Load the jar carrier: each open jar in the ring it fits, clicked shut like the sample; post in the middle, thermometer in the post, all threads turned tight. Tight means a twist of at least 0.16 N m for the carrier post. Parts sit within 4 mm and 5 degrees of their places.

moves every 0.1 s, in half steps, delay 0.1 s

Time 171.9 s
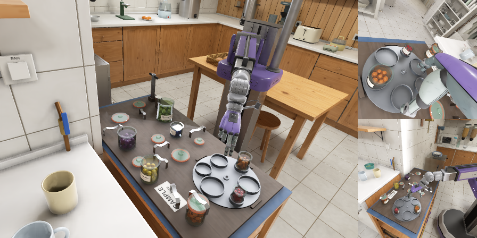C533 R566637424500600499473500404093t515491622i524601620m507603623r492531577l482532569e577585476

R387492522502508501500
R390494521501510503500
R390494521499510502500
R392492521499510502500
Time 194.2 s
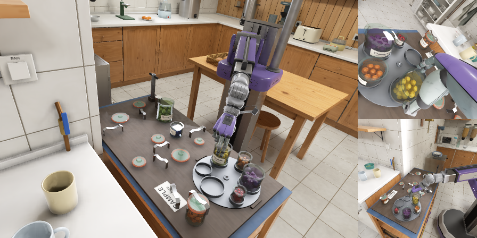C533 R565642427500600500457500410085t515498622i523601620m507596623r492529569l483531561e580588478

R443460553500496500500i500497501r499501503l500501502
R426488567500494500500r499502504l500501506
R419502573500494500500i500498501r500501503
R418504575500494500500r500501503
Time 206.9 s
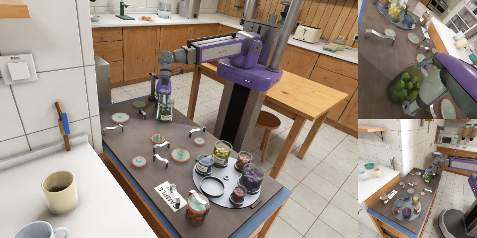C533 R502642503500600500503500400087t515498622i524603619m506598623r492531578l482532570e520589542

Rt500499500m500496500
Rm500496500
Rt500499500m500496500
Rt500501500i500499500m500500499
Rt500510501i500495502m500496500r500499498l501500499
Rt501520501i500491503m500491500r500499496l501499496
Rt501525500i499489503m500488500l502499496
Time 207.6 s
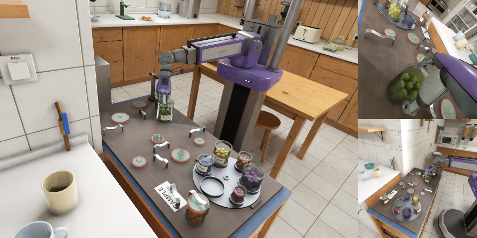C533 R502642503500600500503500400084t515498622i524601620m506593623r492531577l482532570e520589542

Rr500499496l502499496
Rt501525499i499490502m500487499r500499496l502500496
Rm500488499r500499496l501499496
Rr500499496l501499496
R500490500r500499496l500499496
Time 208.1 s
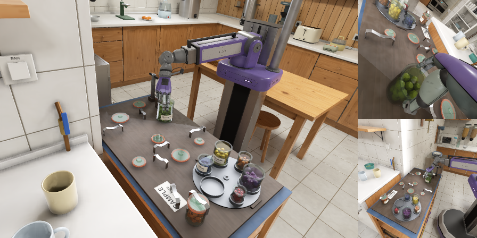C533 R502642503500600500503500400081t515499622i524599621m506592623r492529572l484530563e520589542

R500472500i500493502r500499496
R509456484r500499496
R522448457500502500500r500499496l500501498
R534446430500504500500
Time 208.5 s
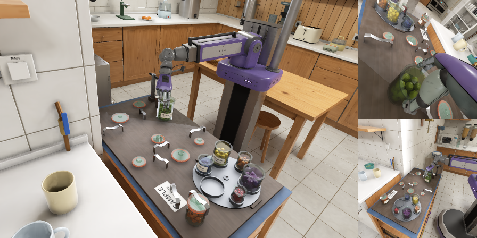C533 R503637501500600500502500400081t515499623i524600620m506591623r492528568l483530559e520585541

R542450411498506499500
R545456404497506501500r500501497
R545462404497506501500
R546462402498506499500
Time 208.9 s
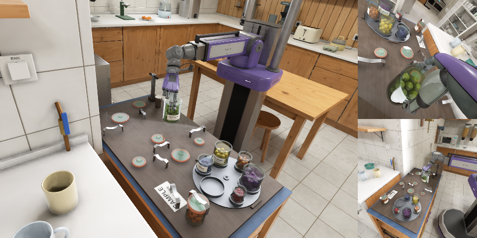C533 R511628482500600501498501400081t515499623i524600620m506591623r492528565l483531557e527578527

R544464402498506499500
R545464400498506499500
R546466402498506499500
R545466404497506501500
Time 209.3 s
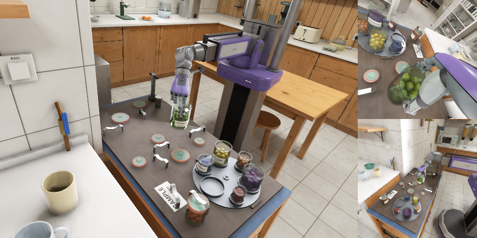C533 R521622461501600501494501400081t515499623i524600620m506591623r492529565l483531557e535573509

R544464403497506501500
R544464402498506499500
R545464404498506499500
R545462404497506501500
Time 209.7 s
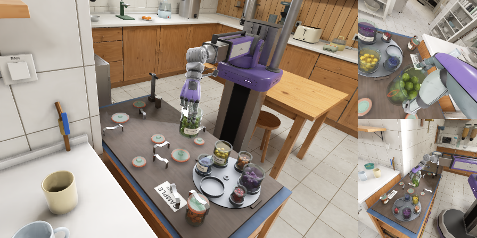C533 R530616440501600501490501401081t515499623i524600620m506591623r492529565l483531557e542568491

R545464404499506502500
R546466402500506500500
R544468403498506499500
R544478402498506499500
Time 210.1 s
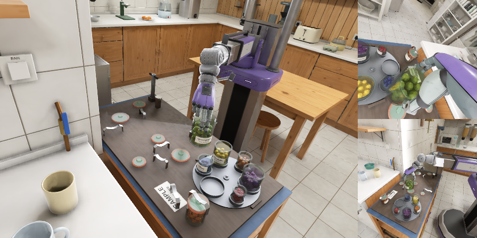C533 R540610419500600501485501401081t515499623i524600620m506591623r492529565l483531557e551562471

R546496402497506501500
R544522408497506501500
R535550422
R526572442498504499500
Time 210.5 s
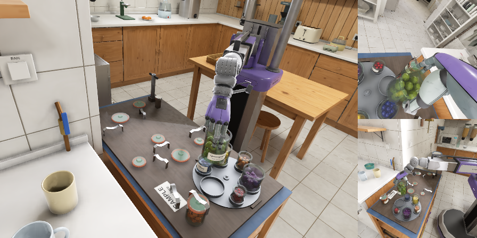C533 R549613398500600501481501402081t515499623i524600620m506591623r492529564l483531557e559563452

R516586464t502525499i498492502r499500498l501500500
R510580483
R503560497
R500534504
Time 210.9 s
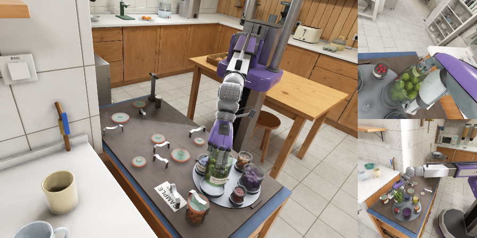C533 R553630390500600500479500402081t516499623i523600620m506591623r492528564l483531556e562577443

hold
R498496504
hold
hold
R498508504
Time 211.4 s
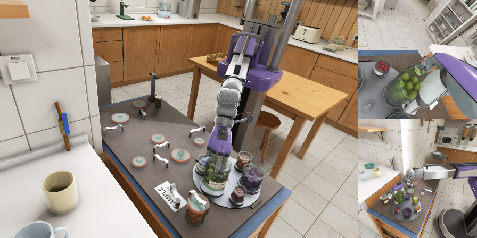C533 R553634391500600500479500402081t516499623i523600620m506591623r492528564l483531556e562582443

R498524504
R498528504t500526499l500500501
R498520504
R498508504
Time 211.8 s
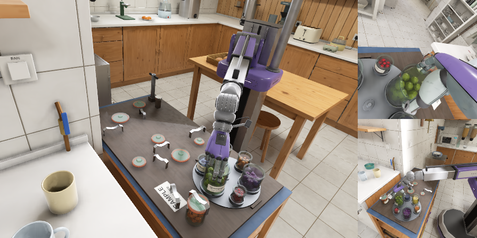C533 R552640391500600500479500402081t516499623i523600620m506591623r492528564l483531556e562586443

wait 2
R501500503t500513500i500496501m500494500r500500499
R501498503t500499500i500499500m500499500r501500500l501500500
Ri500501500m500501500r500500499l500500499
Rm500501500r499500500l499500500
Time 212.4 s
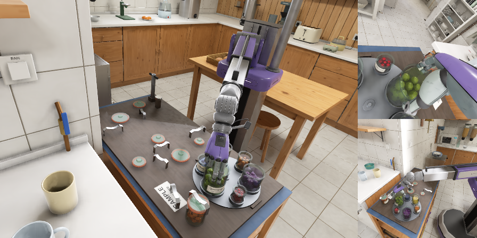C533 R552641391500600500479500402084t515497622i523600620m506592623r492528564l483531556e562588443

Rt500500501i500501500m500501500r499500500l500500501
R498494504i500501500m500502500l500500501
R498476504t500496500i500503499m500506500r500500501l501500501
R496458505500502500500t500495500m500510500r500501505l501500505
R475446511500506500500t500495499m500510500r500501505l500501509
R450448519500510500500r500503507l500501506
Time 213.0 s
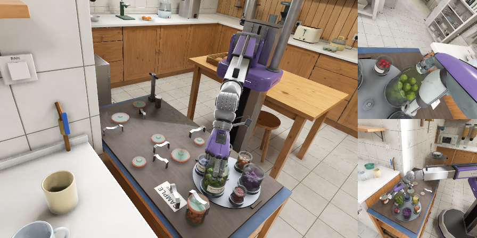C533 R552637391500600500479500402092t515493623i523603619m506598623r492528566l482530558e562585443

R422474531500514500500r500502507l500500506
R407504535500518500500i500499500r500501507l501500505
R397522539500520500500l500500505
R395524538499520502500l500502505
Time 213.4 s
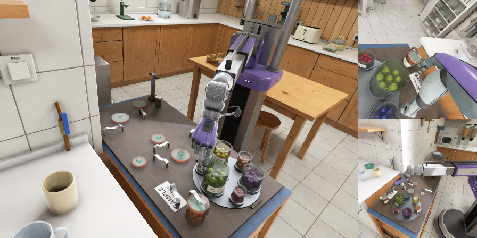C533 R538632396501600500469500405093t515491622i523604619m506604623r492531575l482531566e552580447

R394524540499520502500r500501501
R399522540500520500500l500501502
R396522541500520500500
R397522539499520502500
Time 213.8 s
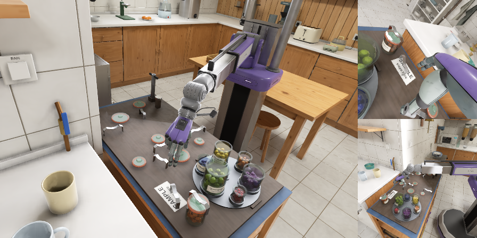C533 R516637404501600500456500410093t515491622i523603619m506604623r492531578l482532570e536585453

R397522539501520503500
R399524540502520501500
R404528538500518500500
R415530532499516502500
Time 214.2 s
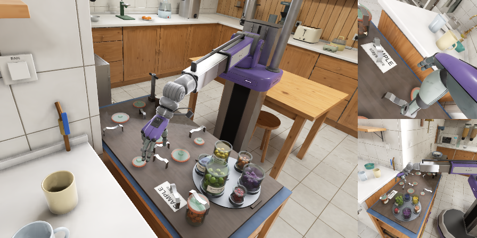C533 R494643412501600500443501418093t515491622i523603619m506604623r492532578l482532570e520590457

R439532523499512502500
R467532514
R490520507
R498506504499502502500
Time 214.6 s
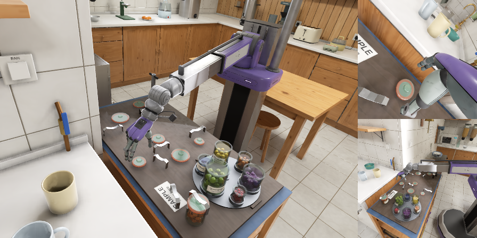C533 R481650416501600500437500422093t515491622i523603619m506604623r492532578l482532570e510596460

hold
hold
hold
R501512503t500504500i500498501m501497500
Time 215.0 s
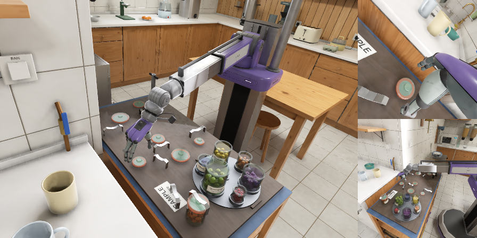C533 R480651416500600500436500423093t515491622i523603619m506604623r492532578l482532570e511597460

R501528503t500507500i500494502m501493500
R499540502t500510500i500491503m500490500
R499542502t500511500i500492502m500489500
R500536504t500505500i500493502m500495500
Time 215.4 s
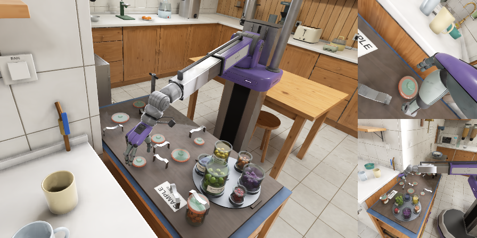C533 R480656416500600500436500423086t515497622i523598621m507598623r492532578l482532570e511602460

R500526504t500504500i500498501m500495500
R501512503t500503500i500497501
Rt500502500i500496501m500498500
Rt501509500i500492501m500496500r500499497l501500498
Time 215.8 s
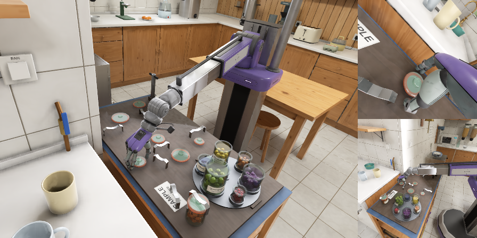C533 R480663417500600500436500423073t515504622i523592622m506591623r492532578l482532570e510607460

R499498502t500501500i500499500m500499500r499500500l500501500
Rt500505500i500498500m500496500r500500499l501500500
Rt500499500m500498500r500500501l500500502
Rt500502500i500495500m500495500
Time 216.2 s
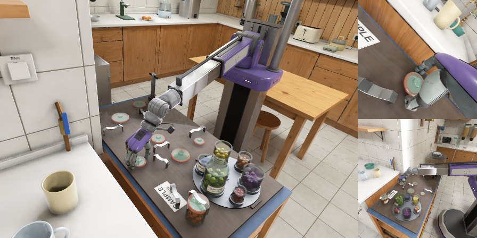C533 R480663416500600500436500423065t515508622i523588623m506588623r491532578l482532570e510607460

Rt500502500i500495500m500495500
Rt500504500i500495500m500495500
Ri500495500m500495500
Rt500503500i500495500m500495500
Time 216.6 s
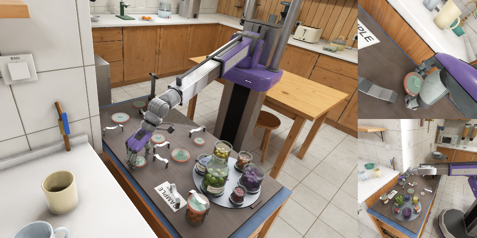C533 R480663416500600500436500423057t515510622i523582623m506583623r492531579l482532571e510607460

Rt500498500i500495500m500495500
Rt500503500i500499500m500499500
Rt500509499i500498500m500497499r500499497l501500498
Rt501516498i500496500m500496499r500499496l502499496
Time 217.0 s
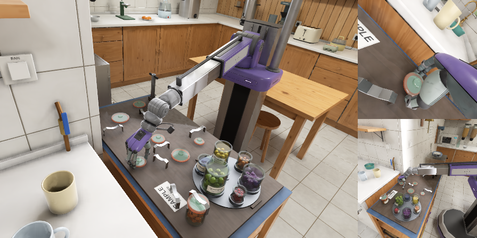C533 R480663416500600500436500423054t515510622i523579623m506579623r492531579l482532571e510607460

Ri500495500m500494499r500499496
Rt500515498i500492500m500491499r500499496l502499496
Rt500514498m500491498r500499496l502499496
Ri499492499r500499496l501499496
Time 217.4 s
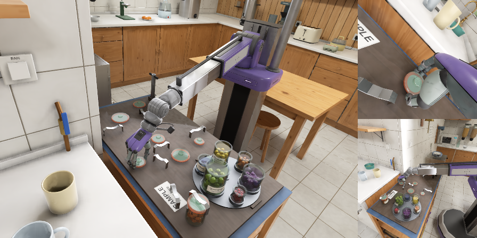C533 R480663416500600500436500423051t515513622i524579623m506580623r492530574l483531566e510607460

R501488503r500499496l501499496
R501470503r500499496l501500497
R501444503r500499496l501500497
R501418503r500499496
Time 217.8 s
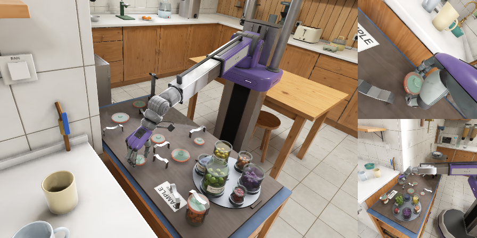C533 R480659416500600500436500423051t515513622i524579623m506579623r492529570l484530561e511605460

R514404502
R542404504t501515498r500500496l500501499
R573420504502502501500
R594442505
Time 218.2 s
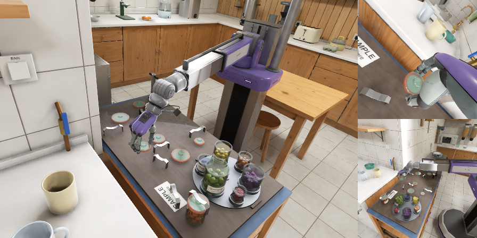C533 R486640417500600500436500423051t515513622i524578623m506579623r492528567l484530558e514590461

R607464506501504498500r499500497l500501499
R616476506501504498500
R618484507500504500500
R618488507500504500500
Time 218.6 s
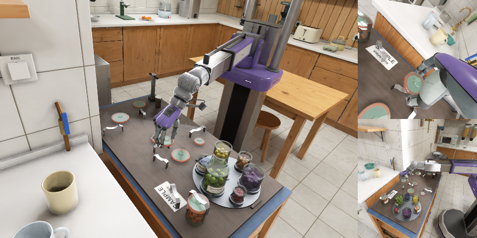C533 R509633418500600500434500425051t515512622i524578623m506579623r492528565l483531557e534582462

R616490506
R614490505501502498500
R615492508501504498500
R615492508
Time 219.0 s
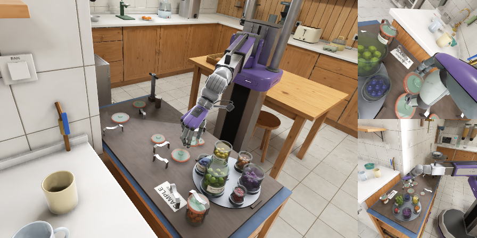C533 R533632418499600500432500427051t515512622i524578623m506579623r492528565l483531556e557580464

R615492508500504500500
R616490506
R614492505499504497500
R616494506
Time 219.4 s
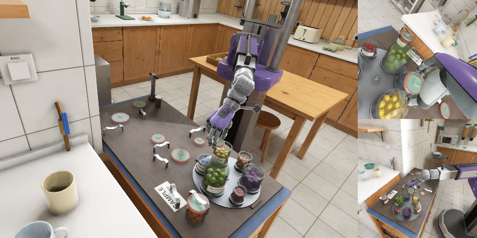C533 R558631419499600500430499429051t515512622i524578623m506579623r492528565l483531556e578579466

R613498507501504498500
R609504507
R590510505501502498500
R559516505
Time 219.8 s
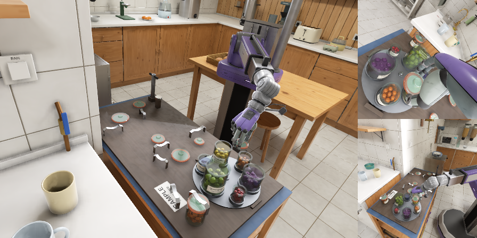C533 R581631420500600500428500430051t515512622i524578623m506579623r492528565l483531556e599579468

R533516504
R512508503500500500500
hold
R499498502
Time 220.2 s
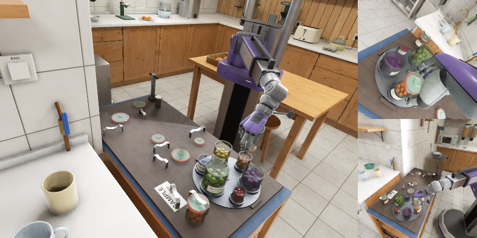C533 R587634421500600500428500431051t515512622i524578623m506579623r492528565l483531556e606582468

hold
R499500502
R499512502
R500526500
R500536500
R502542501
